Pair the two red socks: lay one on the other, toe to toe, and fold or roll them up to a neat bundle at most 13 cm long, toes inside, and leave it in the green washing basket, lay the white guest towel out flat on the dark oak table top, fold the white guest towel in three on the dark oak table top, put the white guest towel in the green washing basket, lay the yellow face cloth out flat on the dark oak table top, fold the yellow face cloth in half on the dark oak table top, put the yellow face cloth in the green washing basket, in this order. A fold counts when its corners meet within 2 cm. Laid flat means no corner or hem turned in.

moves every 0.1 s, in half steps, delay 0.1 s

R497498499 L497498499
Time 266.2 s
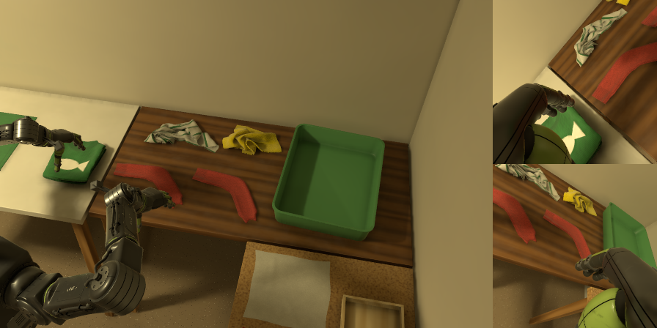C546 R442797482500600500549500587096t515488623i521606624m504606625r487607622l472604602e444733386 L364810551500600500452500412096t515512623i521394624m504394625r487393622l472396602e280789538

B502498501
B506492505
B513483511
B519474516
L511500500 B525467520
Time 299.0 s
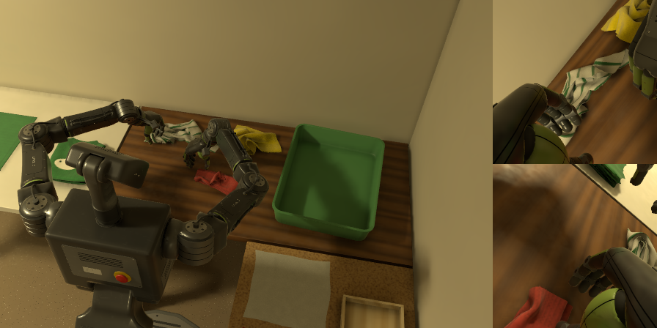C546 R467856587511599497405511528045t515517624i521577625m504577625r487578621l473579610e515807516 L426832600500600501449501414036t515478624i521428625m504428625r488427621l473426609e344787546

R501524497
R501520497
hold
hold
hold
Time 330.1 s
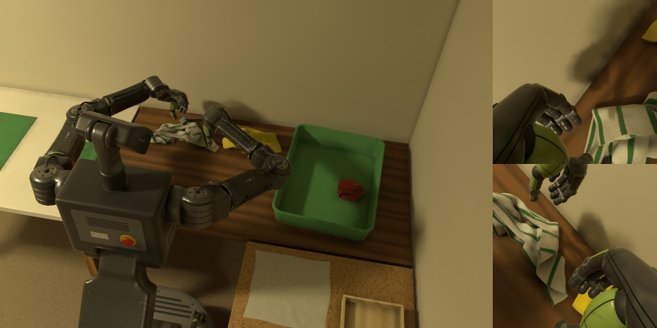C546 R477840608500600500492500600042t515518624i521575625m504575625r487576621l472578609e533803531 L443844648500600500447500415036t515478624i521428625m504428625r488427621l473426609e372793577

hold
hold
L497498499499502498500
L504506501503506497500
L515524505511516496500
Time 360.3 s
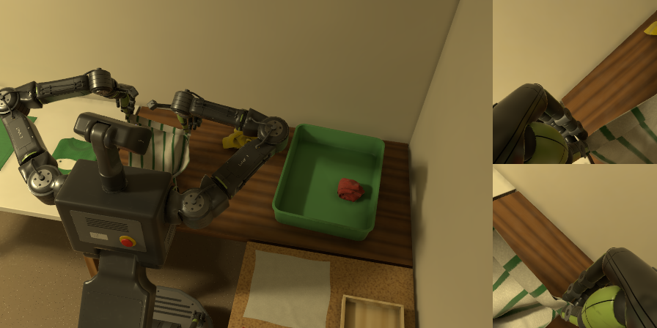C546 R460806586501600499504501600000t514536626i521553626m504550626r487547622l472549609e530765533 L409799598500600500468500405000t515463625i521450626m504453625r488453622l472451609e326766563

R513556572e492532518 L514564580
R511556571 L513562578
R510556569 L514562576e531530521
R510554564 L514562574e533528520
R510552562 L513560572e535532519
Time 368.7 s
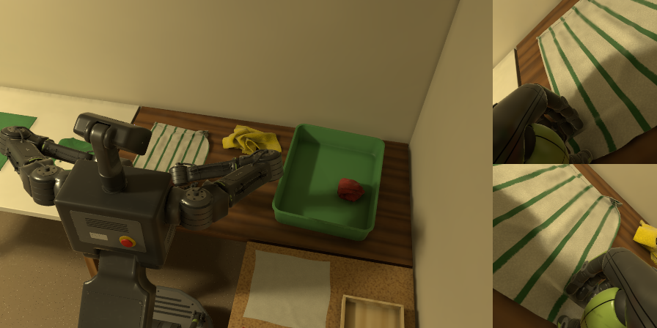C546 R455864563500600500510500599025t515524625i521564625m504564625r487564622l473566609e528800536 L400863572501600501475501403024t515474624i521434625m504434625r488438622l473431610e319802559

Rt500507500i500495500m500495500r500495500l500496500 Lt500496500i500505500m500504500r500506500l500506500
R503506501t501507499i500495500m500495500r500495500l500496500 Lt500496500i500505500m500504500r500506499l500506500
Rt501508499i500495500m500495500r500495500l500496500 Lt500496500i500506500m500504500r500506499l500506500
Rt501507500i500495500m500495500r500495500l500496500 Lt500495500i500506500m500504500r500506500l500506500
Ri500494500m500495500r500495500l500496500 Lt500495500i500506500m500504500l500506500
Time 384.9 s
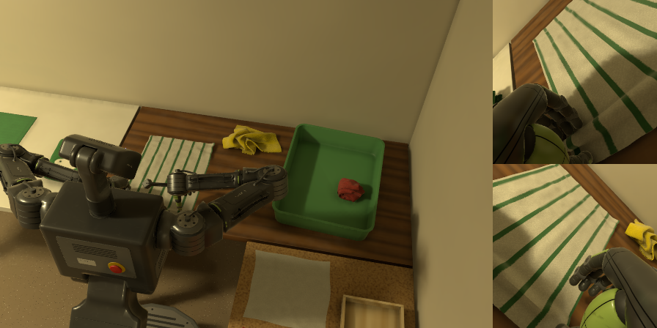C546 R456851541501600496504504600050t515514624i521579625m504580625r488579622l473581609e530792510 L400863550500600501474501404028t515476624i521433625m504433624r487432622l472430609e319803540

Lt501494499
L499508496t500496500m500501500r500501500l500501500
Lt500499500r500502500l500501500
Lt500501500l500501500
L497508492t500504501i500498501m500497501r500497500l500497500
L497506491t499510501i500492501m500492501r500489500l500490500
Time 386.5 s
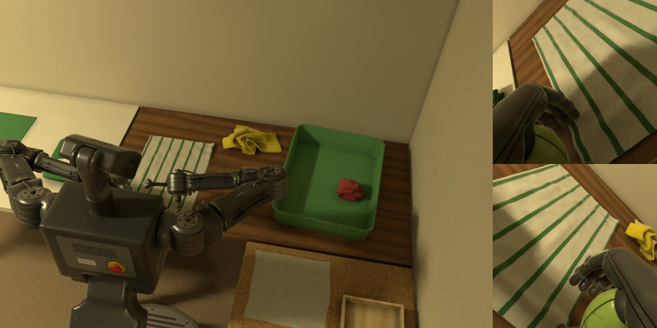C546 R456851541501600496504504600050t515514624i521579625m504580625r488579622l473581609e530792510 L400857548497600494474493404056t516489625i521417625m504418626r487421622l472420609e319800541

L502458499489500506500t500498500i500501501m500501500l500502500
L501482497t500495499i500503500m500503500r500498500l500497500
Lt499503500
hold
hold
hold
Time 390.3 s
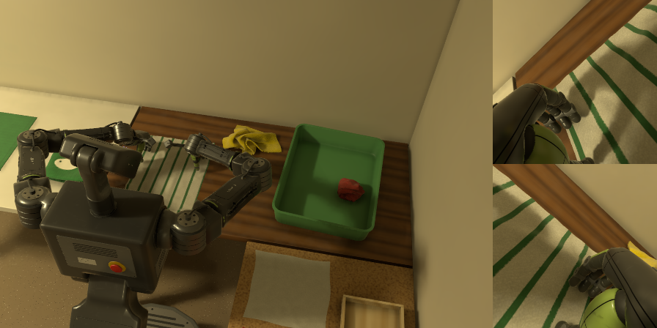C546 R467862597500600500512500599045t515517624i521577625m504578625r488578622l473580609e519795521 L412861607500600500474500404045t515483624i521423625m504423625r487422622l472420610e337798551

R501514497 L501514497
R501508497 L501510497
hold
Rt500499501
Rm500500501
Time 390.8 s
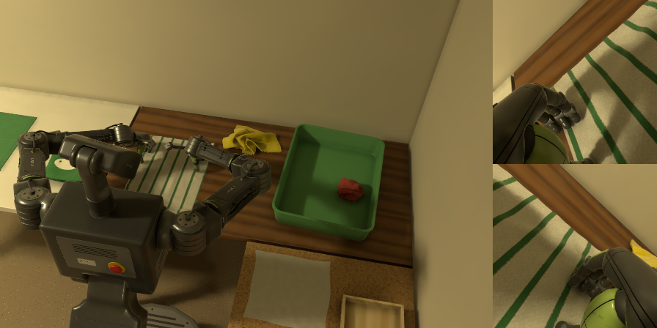C546 R467864597500600500512500599045t515517624i521577625m504577625r488578622l473580609e518797521 L412863607500600501474501403045t515484624i521423625m504423625r487422622l472420610e337800551

Rt500504501i500495500m500496501r500494500l500496500 Lt501495500i500504500m500504500r500505500l500504500
R501506496m500495500 L500506494
R500506494500500500500t500505500i500495500m500495500r500494500l500496500e502496499 L499504492i500504500r500506500l500504500
R501506491t500506500i500495500m500494500r500494500l500496500 L499504492t500495500i500504500m500504500r500506500l500504500
R501506491i500495500m500495500r500494500l500496500 L499504492i500504500r500506500l500504500
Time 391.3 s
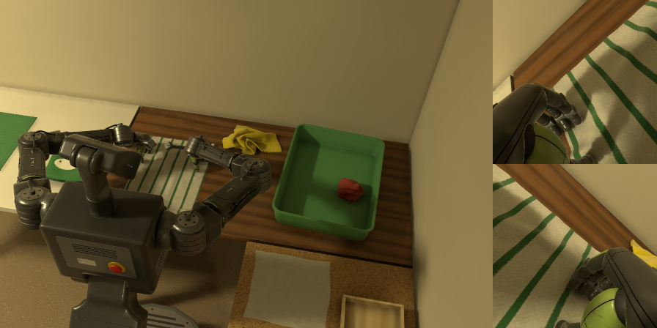C546 R467864597500600500512500599038t515519625i521572625m504572625r488571622l473575609e518796521 L412863607500600500474500404038t515481624i521427625m504427625r487428622l472424610e337800551

R501506491t501505500i500495500m500495500r500494500l500496500 L497504491t500496500i500504500m500504500r500506500l500504500
R501506491t501506500i500495500m500495500r500494500l500496500 L497504491t501496500i500504500m500504500r500506500l500505500
R499506492t501506500i500495500m500495500r500494500l500495500 L497504492t501496500i500504500r500506500l500505500
R499506492t500506500i500495500m500495500r500494500l500495500 L499504492t501496500i500504500m500504500r500506500l501506500
R499506492t501507500i500495500m500495500r500494499l500495500 L498504490t501496500i500504500m500504500r500506500l501506500
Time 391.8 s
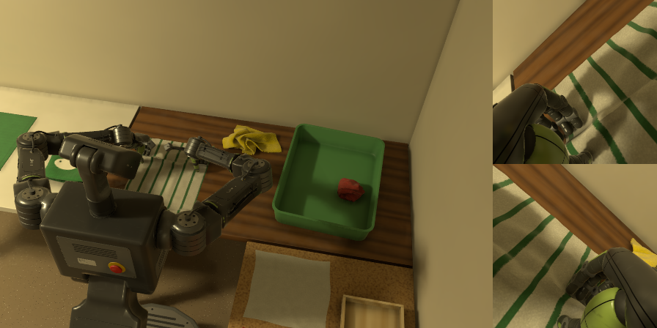C546 R467864596500600500512500599024t514525625i521564625m504564625r488561622l473568609e519796520 L412863605500600500474500404027t514475624i521432625m504433625r487438622l472432610e336800550

R500506494t501507500i500495500m500495500r500494499l500495500 Lt501496500i500504500r500506500l500506500
R502506493t501507500i500495500m500495500r500494500l500495500 L497504492t500496500i500504500m500504500r500506500l500506500e497498499
R501506491t501507499i500495500m500495500l500495500 L498504490t500496500i500504500r500506499l500506500e497498499
R499506492t501508499i500495500m500495500r500495500l500494500 L499504492t500496500i500504500m500504500r500506499l500506500e497500499
R499506492t501507500i500494500m500494500r500494500l500494500 L499504492t500496500i500504500m500504500r500506500l500506500e497502499
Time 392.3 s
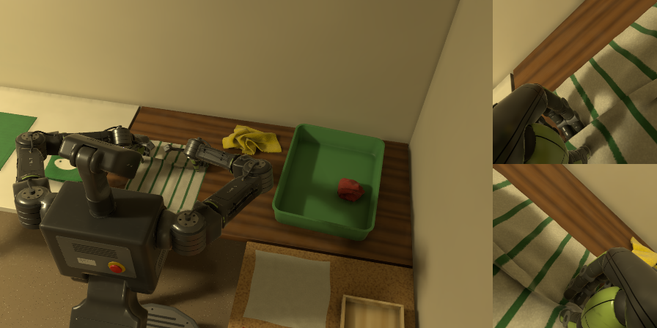C546 R467864594500600500512500599011t514531625i521557626m504558626r488554622l473561609e520796520 L411863604500600500474501404017t515470624i521437625m504438625r487446622l472440610e336800550

Ri500494500m500495500l500494500 L497504491t501496500i500504500r500505500l500506500e497502499
R499506492t501506500i500494499m500494500r500496500l500494500 L497504491t501496500i500505500m500504500l500506500e497500499
R498506490t500505499i500493498m500493499l500494500 L497504492t501496500i500505500m500504500l500505499
R500506489t501506499i500496499m500498499l500495500 L499504492t500496500i500505500m500504500
R500508489t501512497i499494498m500497498 L498504490t500496500i500505500m500504500
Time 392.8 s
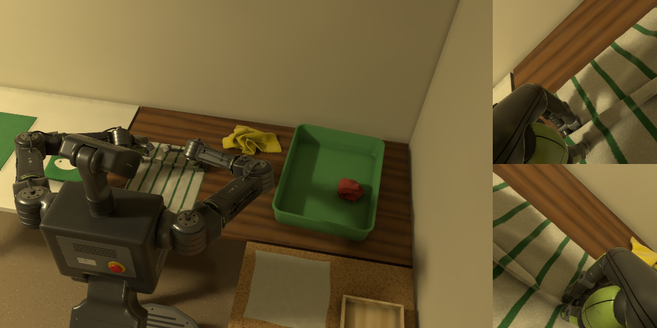C546 R466863593500600501512499599001t514536626i521551626m504551627r488547622l472551610e520796520 L411863603500600501474501404004t515464624i521444625m504444625r487453621l472450609e335799550

R500506489t501513497i499493498m500497498 L498504490t500495500i500505499m500504500
Rt501512496 L497504492t500494500i500506499m500504500
Rm501495498 Lt500493500i500506499m500505500
Lt500498499i500502499m500506499
Lt500494498i500504499m500502499
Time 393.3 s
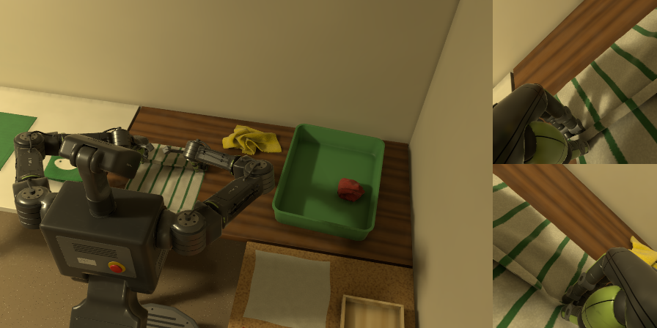C546 R466864592500600501512499599000t514537625i521551626m503553626r488547622l472549610e521796519 L411863602500600501474501404000t515462626i521447626m504447626r487453621l472451609e334799550

Lt501488496i499506498m500503498
Lt501485496i500506498
hold
hold
R499488492 L497488491
R497470486 L496472484
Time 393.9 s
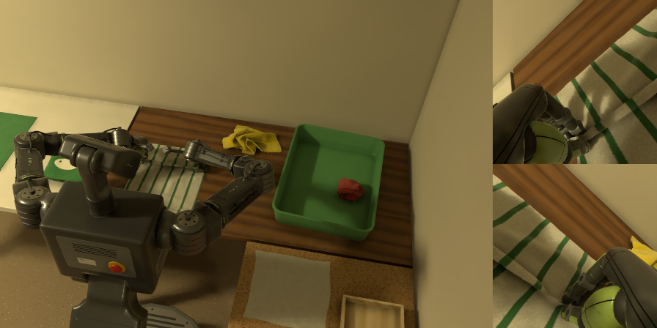C546 R466863592500600500512500599000t514536625i521550626m504552626r488547622l472549610e521796519 L411863602500600500474500404000t516462626i522448626m503448626r487453621l472451609e334799550

R496456484 L498460482m501503499
R496454482 L499456479
R496454476 L497454474
R496452472 L495454470
R493454464e512472491 L493454464e483474495
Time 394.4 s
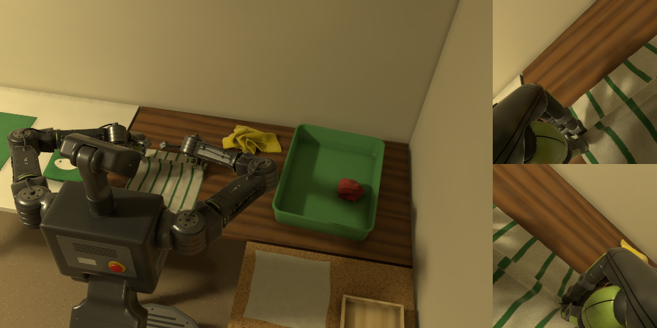C546 R465853587500600500512500599000t514536625i521550626m504552626r488547622l472549610e523792518 L410852596500600500474500404000t516461625i522448626m504449626r487453621l472451609e331795549

R491452458e514470491 L493452458e481470494
R491454450e515476488 L491454450
R491458446e514480486 L491458446e489488493
R492466441e510484488 L489464445e481488490
R490476438e514486486 L488476438e481484490
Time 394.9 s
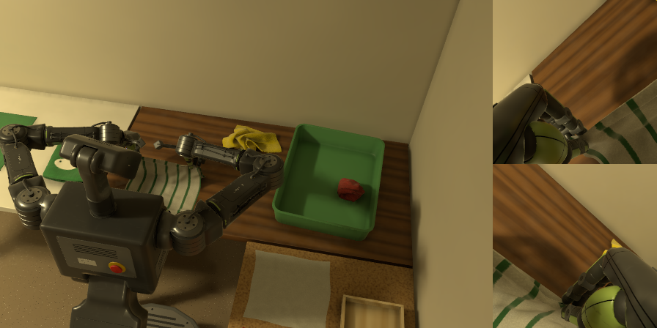C546 R462841575500600500512500599000t514536625i521550626m504552626r488547622l472549610e527785514 L408841584500600500474500403000t516461625i522448626m504449626r487453621l472451609e326789547

R488486436 L488486436
R489500434 L487500435
R489508434 L487510435496500501500
R488516436 L488516436
R488522438498500501500 L488522438495500504500
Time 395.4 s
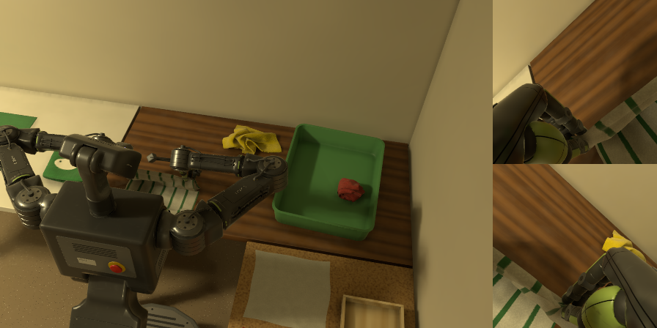C546 R459840559500600500512500599000t514536625i521550626m504552626r488547622l472549610e530784511 L405839568500600500474500404000t516461625i522448626m504449626r487453621l472451609e321788544

R490524442e498514501 L490524442493500505500
R492528448496500499500e495514504 L492528448492500503500
R492532454496500499500e496514506 L493532456491500505500
R493536462494500500500e493522505 L493536464489500506500
R493536469493500498500e490524508 L495538470488500507500
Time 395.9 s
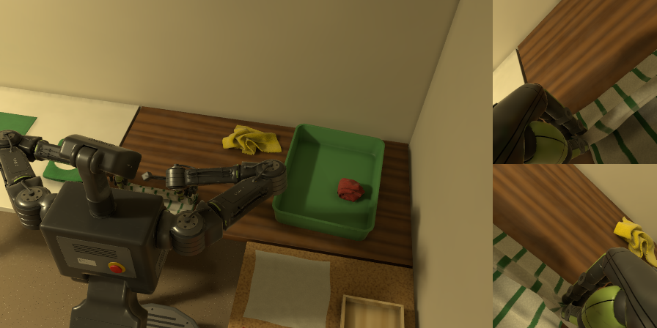C546 R456848544500600498512502599000t514536625i521550626m504552626r488547622l472549610e529788512 L402848553496600493474492404000t516461625i522448626m504449626r487453621l472451609e321792544

R495534474495500498500 L496536476489500506500
R496534478 L497534480493500505500
R498530484 L498528484
R498526490 L498526488
R499524492503500501500 L497524492501502497500e496508495
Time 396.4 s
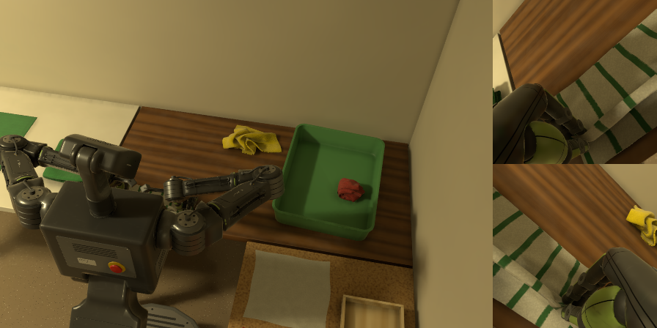C546 R455858538501600495512505599000t514536625i521550626m504552626r488547622l472549610e528795513 L401858547492599486475485404000t516461625i522448626m504449626r487453621l472451609e323798544

R497522492 L498522494
R498512494 L499512496502500499500
hold
hold
hold
R500500494497500499500
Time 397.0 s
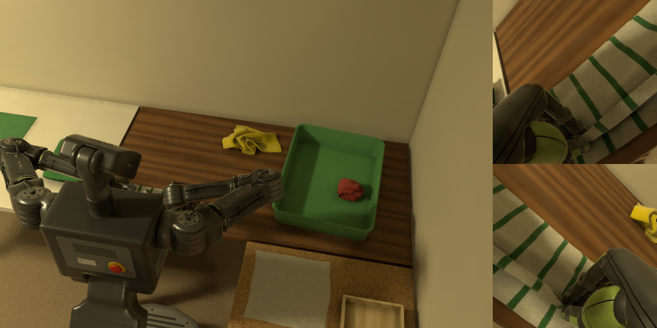C546 R455861537501600496512504599000t514536625i521550626m504552626r488547622l472549610e527799513 L400862546493599487474486404000t516461625i522448626m504449626r487453621l472451609e322800543

R498500490493500498500
R498500488491500499500
R498498488493500498500
R498498488495500498500t501507498i500499500m500501499r499505500l499505500 L500498494t500494498i499502499m500498500r500495501l499495501
R498498490t501498499i500510501m500509499r500511500l499512501 L499498492t500505499i499490501m500490500r499486501l499488501
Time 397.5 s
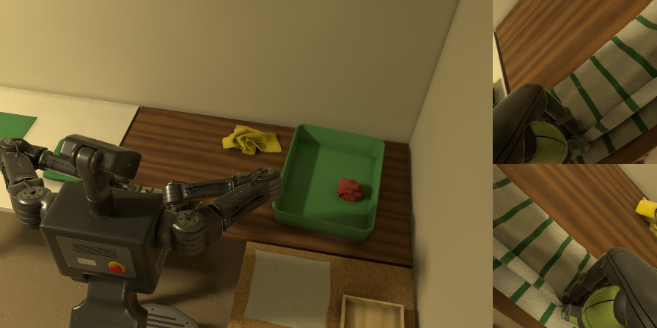C546 R455862535502600490512509599000t514536625i521550626m504552626r488547622l472549610e526798514 L400862546493599487474486404000t516461625i522447626m504449626r487453621l472451609e322800543

R499498492498500501500t501491499i500516500m500515499r499522502l500517500 L499500492t499512499i499487499m500487499r500483500l500483501
R499498492t500489499i500517499m500514499r500516501 L499500492498500501500t500514500i499484500m500486500
R499498492t500491500i500512499m500508500r501509499l501506499 L499498492t500510500i500492499r501491500
R499498492497500499500t500496500i500505499r501503498l501505499e496492506 L499496492t500504500l501495499
R499500492 L499498492i500500499m500499500
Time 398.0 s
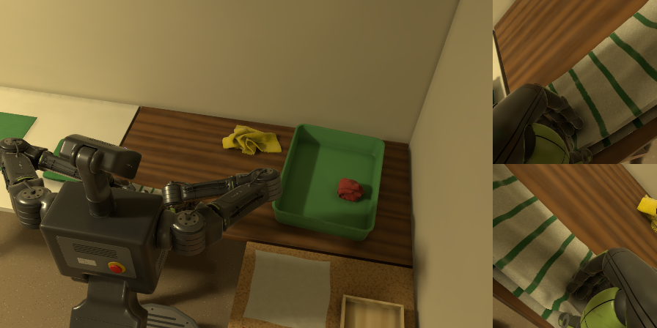C546 R454862533502599489512511599026t515527624i521568626m504567625r488567622l472566609e526799514 L400862544493599487474485405026t515474625i521432626m504433625r488434622l472433610e322800543

R497498492r500501500 L497498492498500501500
R499498492 L497498492
R499498492 L499498492499500503500
R499500492497500499500 L499498492
R499494492t500494500i500506500m500506500r500506500l500507500 L499494492498500501500t500505500i500494500m500494500r500494500l500494500
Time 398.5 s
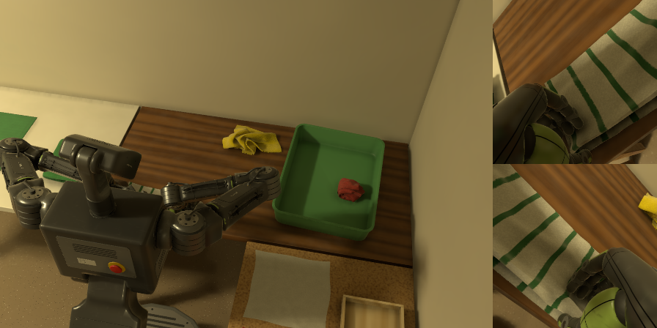C546 R454862531503599488513512599027t515526624i521567625m504568625r488568622l473569609e525798515 L400862543492599486474484405027t515474625i521433625m504433625r488432622l472430609e323800543

R498472494492500496500t500488500i500512500m500512500r500512500l500512500 L500472494492500503500t500511500i500488500m500488500r500488500l500490500
R499448496485500495500l500511500 L501448496488500507500t500511500l500491500
R499438498482500496500 L501436496484500510500l500493500
R499442498483500495500t500498500 L501440496484500510500
R501462497490500497500 L501462497489500506500
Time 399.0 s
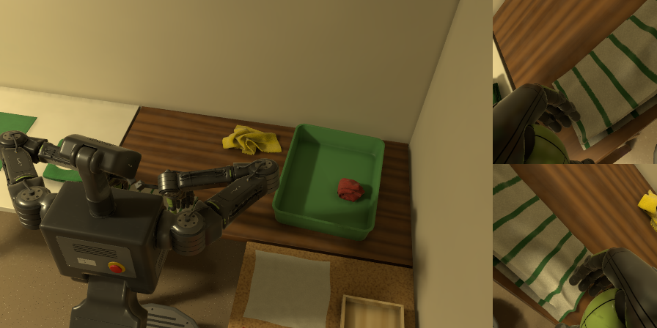C546 R453851530505597476513523596050t515514624i521579625m504579625r488580622l473581609e524792517 L399851541487596476475473407049t515485625i521421625m504421625r488421622l472419609e324795545

hold
R499498498
L499498498
R501500504t500501500r500497500l500497500 L501500504502500499500t500499500r500503500l500503500
R509510531505502502500t500506500i500498500m500499500e509500490 L510510533507502495500t500494499i500502500m500501500e493498498
R517520558510506505500t500503500i500497500m500497500e519508482 L516522562512504491500t500497500i500503500m500503500
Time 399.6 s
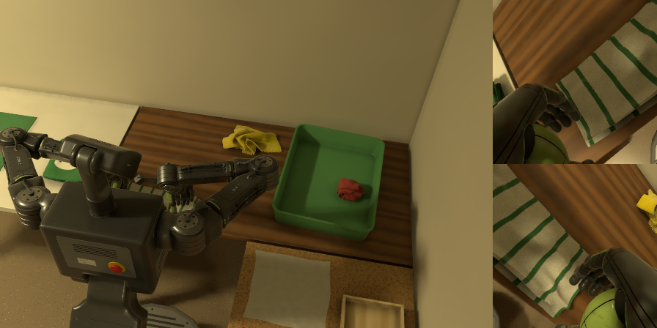C546 R454848530506596474513525596050t515514624i521579625m504580625r488579622l473581609e524789517 L399848541485595473476471408050t515486625i521421625m504421625r488421622l472419609e325792546

R519524572515506507500t500504500m500499500e520510480 L519526576513506489500t500496500i500502500m500502500
R518526574515506507500t500499500m500498500 L521526577515506488500t500501500i500500501m499500500
R520526574515508507500t500499500 L521526577517506488500i500501500m500501500
R518524568515508505500 L519524570515506488500t500501500
R513514542510504503500 L510514545
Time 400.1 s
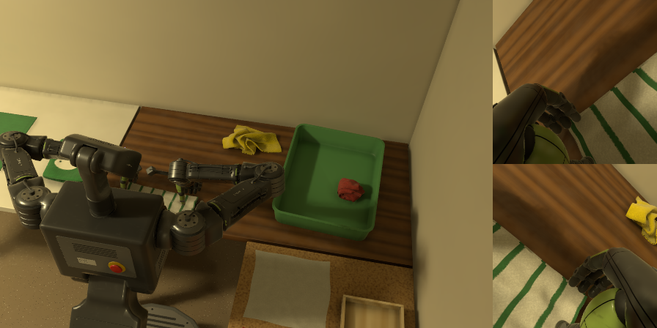C546 R459856551499599486519514597044t515517624i521577625m504577625r488577622l473579609e528792513 L406856563494599487468485406045t515483624i521423626m504423625r488423622l472421609e324795545

L503504514
R499498498503500501500
L501498496502500499500
hold
hold
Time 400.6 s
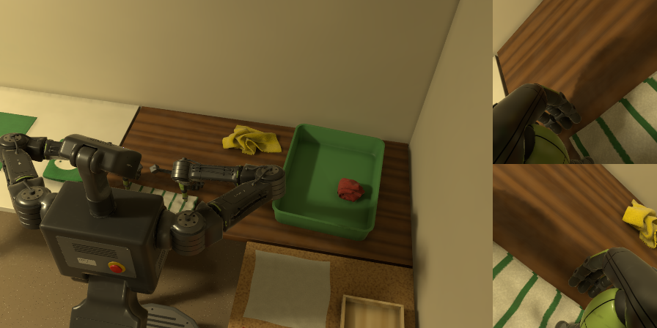C546 R460857554498599489519511597044t515517624i521577625m504577625r488577622l473579609e529794512 L407857567496599489467488406044t515483624i521424625m504424625r488423622l472421609e324797545

hold
R500512500500502500500 L503510501
R501524502500504500500 L503522503
R501526502500504500500 L503524501
R503518501 L500518500
R501516497 L499514498
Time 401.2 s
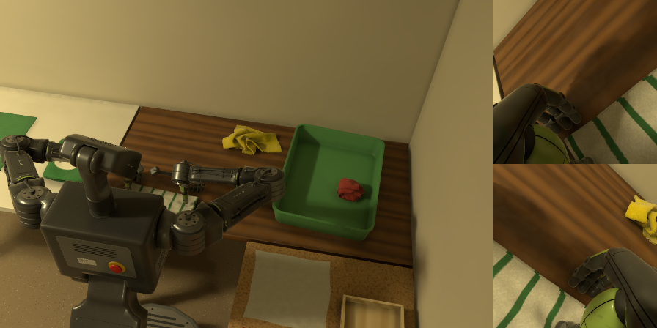C546 R460861555498599489521511597044t515517624i521577625m504577625r488577622l473579609e528796512 L407861568496599489467488406044t515483624i521424625m504424625r488423622l472421609e325799545

R501514497 L499512498
R499508498 L499510498
R499508496498500501500 Li500498501
hold
Lm500498501
Rt500505500i500496501m500496501r500495500l500494500 Lt500495500i500503501m500504501r500506500l500505500
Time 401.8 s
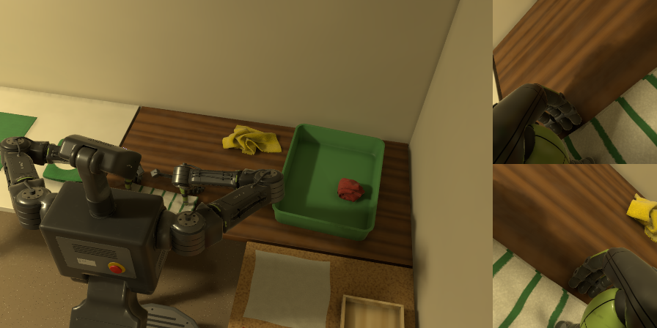C546 R461864555498600490522510597043t515517624i521575625m504576625r488577622l473579609e528798512 L407863569497600491467490406042t515483624i521426625m504425625r488423622l472421609e325800545

R500506494 L497508492i501504500m500504500
R499504492t500505500i500496500m500495500r500495500l500494500 L497506491t500495500i501504500m500505500r500506500l500505500
R498506488t500505500i500494500m500494500r500495500l500495500 L496506489t500496500i500505500m500506500r500506500l500505500
R497506486t500504500i500493500m500494500r500495500l500495500 L496506489t500496500m500505500r500506500l500505500
R497504486t500504500m500495500r500495500l500495500 L497506486t500496500i500505500m500505500r500506499l500505500
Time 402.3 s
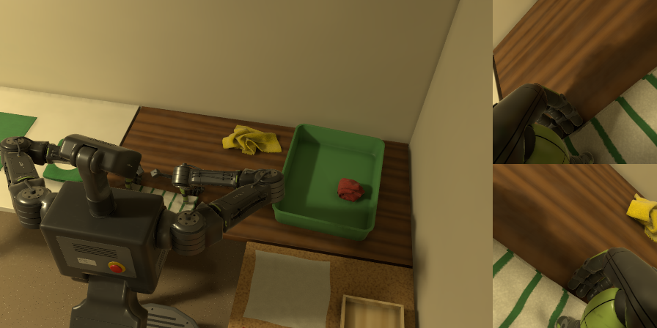C546 R460863555497600490522510597032t515524625i521572626m504569626r488570622l473571609e528798512 L407863568497600491467490406031t515477624i521429625m504431626r488432622l472428609e324800545

R498504488t500505500i500493500m500494500r500495500l500495500 L495506487t500496500i500506500m500505500r500506499l500505500e498496501
R498504490t500505500i500492500m500494500r500495500l500495500 L496506489t500495500i500506500m500505500r500506500l500505500
R498504488t500505500i500492500m500494500r500495500l500495500e497496503 L496506489t500495500i500506500m500505500l500505500
R498504488t500505500i500492499m500494500r500495500l500495500 L496506489t500495500i500506500m500506500r500504500l500505500
R498504488t500505500i500492499m500494500r500495500l500496500 L496506489t500495500i500506500m500505500r500505500l501505500
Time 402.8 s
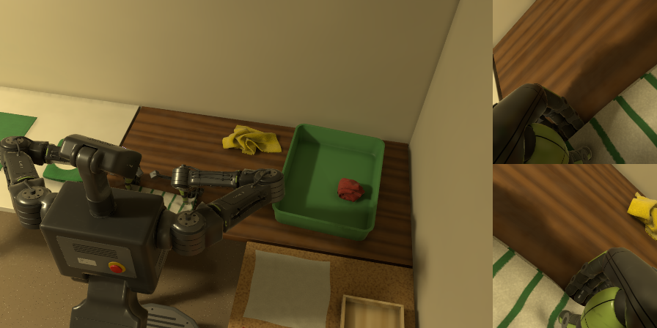C546 R460864553497599490522510597016t515530625i521563626m504560626r488562622l472563609e528798512 L407863566497599490467490406018t515470625i521435626m504439626r488440622l472436609e324799544

R498504490t500505500i500493500m500494500r500495500l500495500 L496504489t500495500i500506500m500506500r500505500l501505500
R498502490t500506500i500494500m500494500r500495500l500495500 L496504489t500495500i500507500m500506500r500505500l500505500
R497502491t499506499i500494499m500494499r500495500l500495500 L496504489t500495500i500507500m500506500r500505500l500505500
R497502491t499507499i500492499m500493499r500495500l500495500 L496504489t499495499i500507499m500506499r500505500l500505500
R498502490t499507499m500494499r500495500l500495500 L497504491t499494500i500508499m500507499r500505500l500505500
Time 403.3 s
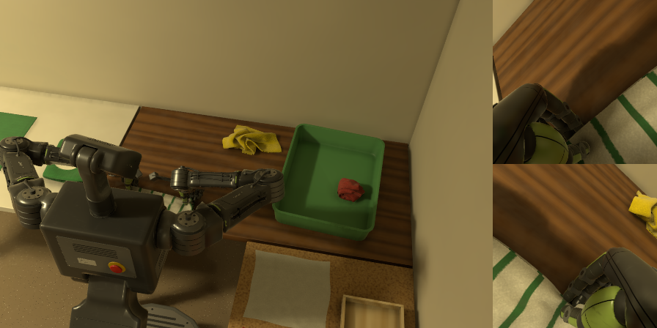C546 R459864552497599489522511597002t516536625i521554626m504553626r488554622l472555609e528798512 L406863565497599490467489406004t516464625i521444626m504447626r488448622l472444609e324800544

R498502490t499505499i500494498m500494499r500495500l500495500 L497504491t500494500i500508499r500505500l500505500
R498502490t500507498m501497498r500495500 L496504489t500498499i500508498l500505500
Rt500513496i500494498m501495498 L497504491t500493498i499506498
R500502494t501518494i499493497m501494497 L497504492t501487496i499507498m500506497
Lt501481495i499507497m500506497
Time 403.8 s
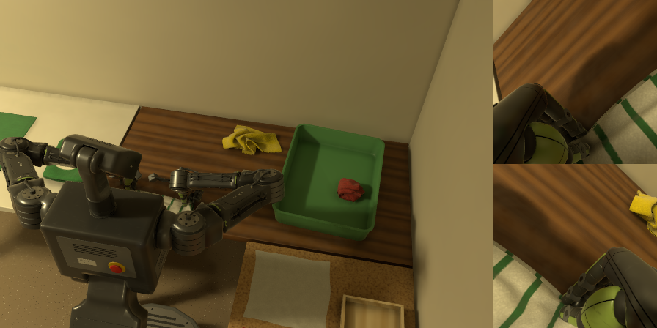C546 R459864550497599489522511597000t516535626i521550625m504551626r488547622l472550609e528798512 L406863563496599490467489406001t515465626i521449626m504450627r488453622l472451609e323800544

Lt502481494i499508497
Lm501506497
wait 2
R499478492504498499500 L495480493504500499500
R497456486508496497500 L495458487508498497500
R495442485510496498500 L497446486509496497500
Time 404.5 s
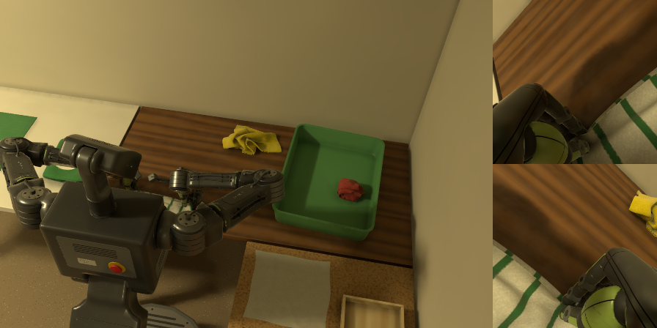C546 R459862550498599490521510597000t516535626i520549625m504551627r488547622l472549609e528798512 L406861562497599490467490406000t515462625i521447626m503450627r488453622l472451609e323799544

R495442487510496498500e503472501 L496444489510498498500
R492446495508498499500e498470507 L496446499508500499500
R487450505506500498500e486474516 L491450512508500497500
R482452515504502499500e480476520 L489452527506502498500
R477452525504506499500e472476527 L486454539504504499500
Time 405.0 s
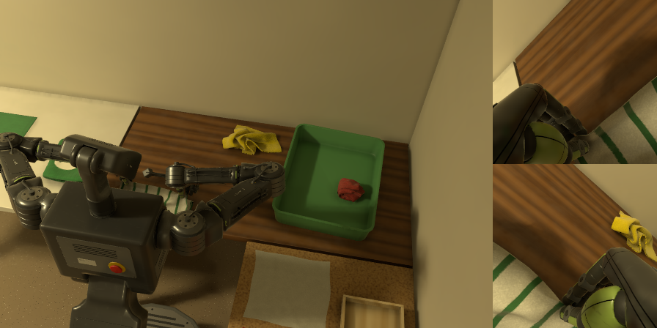C546 R457849548499600498519502598000t516535626i520549625m504551627r488547622l472549609e528791513 L405849561499600498468498405000t515462625i521447626m503450627r488454622l472451609e320794543

R472456534502508499500e465474534 L483456553502506499500
R467458539502510499500 L480458562500508500500e481476488
R465456544502510499500 L478456569500508500500
R466458546500510500500 L477458572500508500500
R466462546500510500500 L477460572500510500500
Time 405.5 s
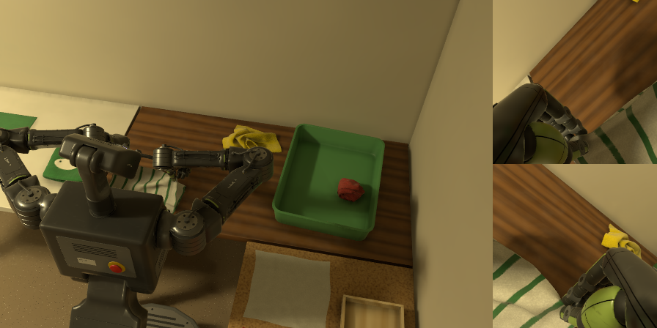C546 R449836558500600500526500597000t516535626i520549625m504551627r488547622l472549609e518784522 L400836577500600500463500407000t515462625i521447626m503450627r488454622l472451609e315787540

R468460546502512499500 L479458571502510499500
R468458546502512499500 L479458571502508499500
R466458546500510500500 L481458571502508499500
R466460546501510502500 L481458571502508499500e514482510
R468460546503512501500 L479458571500508500500
